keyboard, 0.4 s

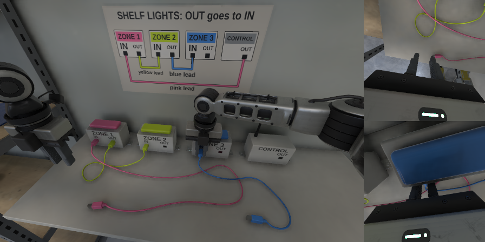R 69 407 371, -1 100 1, 99 1 -13, 15. L -310 307 254, 0 100 0, 99 0 -14, 28. Base. Head -3 36. Camera 452, 0 59 81, 100 0 0

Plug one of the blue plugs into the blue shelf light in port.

R> a1 s9 k1 x15
